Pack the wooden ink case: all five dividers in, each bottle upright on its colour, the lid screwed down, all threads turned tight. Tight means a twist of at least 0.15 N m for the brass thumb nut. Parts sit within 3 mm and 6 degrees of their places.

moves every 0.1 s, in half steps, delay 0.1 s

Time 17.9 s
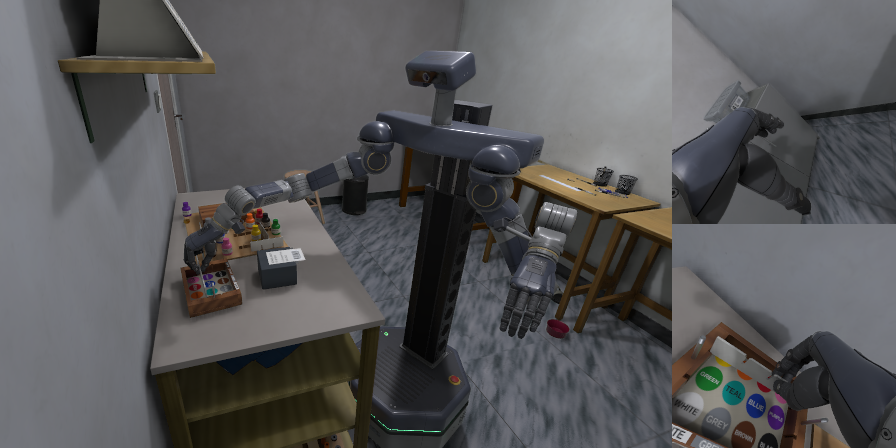C526 R403651476488599497412488455000t515541623i524552625m507552625r490543556l478542551e468616559 L597627401488598484558520579096t515512623i521394624m504394625r487393622l472396602e644647461

R500508503494500498500
R499508504494498498500
R500508506
R502510504
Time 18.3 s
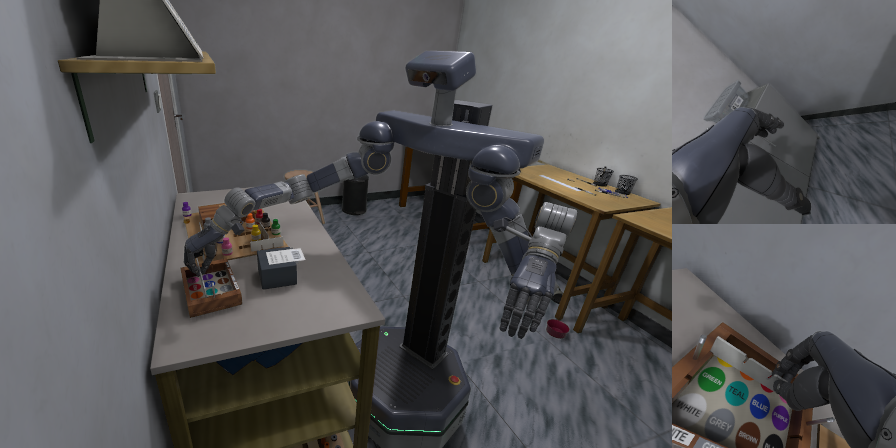C526 R403653477489599494411488455000t515541623i524552625m507552625r490543556l478542551e469618561 L597627401488598484558520579096t515512623i521394624m504394625r487393622l472396602e644647461

R502510501
R502510501
R502510501
R502510501
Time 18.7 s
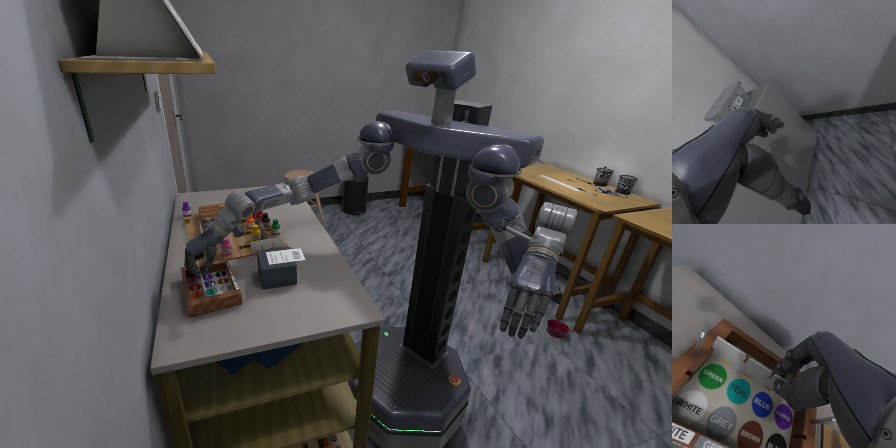C526 R403655477489599494412487455000t515541623i524552625m507552625r490543556l478542551e470619561 L597627401488598484558520579096t515512623i521394624m504394625r487393622l472396602e644647461

R502510501
R502510501
R502508501
R502504501
